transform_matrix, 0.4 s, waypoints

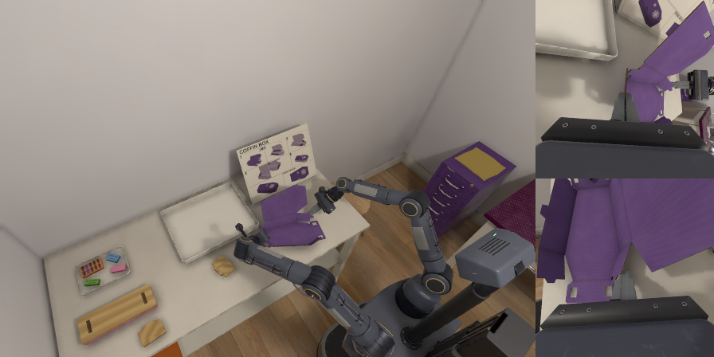R 630 -8 48, 21 66 -72, 95 -30 0, 0. L 648 266 81, 29 -67 -68, -27 -74 61, 1. Base. Camera 93 715 1319, 50 -41 -76, -61 -79 3
right matrix: 0.215 0.953 0.214 0.630 0.683 -0.303 0.664 -0.008 0.698 0.003 -0.716 0.048; gripper: 0.000
left matrix: 0.918 -0.270 0.289 0.648 -0.007 -0.742 -0.670 0.266 0.396 0.614 -0.683 0.081; gripper: 0.001
base: 0.000 0.000 0.000

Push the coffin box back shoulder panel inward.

right matrix: 0.216 0.953 0.213 0.617 0.683 -0.303 0.664 0.013 0.698 0.002 -0.717 0.064
left matrix: 0.918 -0.270 0.290 0.648 -0.007 -0.743 -0.669 0.266 0.397 0.612 -0.684 0.081; gripper: 0.000
